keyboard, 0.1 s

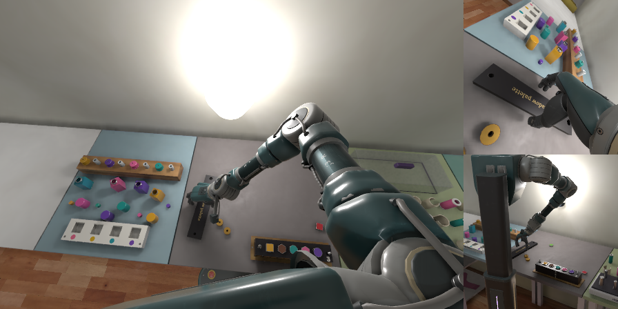R -123 791 244, -1 100 0, -98 0 21, 72, tips 15 3 124, 24 90 126, 7 90 126, -10 40 66, -22 39 60. Base. Camera 823, 0 85 52, 100 0 0

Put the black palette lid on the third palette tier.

> f4 x16 thumb 0 5 0 index 0 -5 0 middle 0 -5 0
